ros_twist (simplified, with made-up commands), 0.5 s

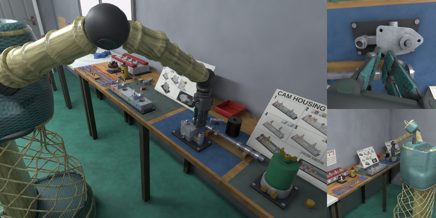R 819 -491 94, 1 0 -100, 12 99 0, 14. Base. Camera 276 -1153 641, 40 77 -49, 90 -45 2

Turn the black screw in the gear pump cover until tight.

twist: {linear: {x: -0.010, y: 0.017, z: 0.000}, angular: {x: -0.02, y: 0.00, z: 2.09}}
gripper: {position: 0.014}
cmd_vel: {linear: {x: 0.000, y: 0.000}, angular: {z: 0.000}}
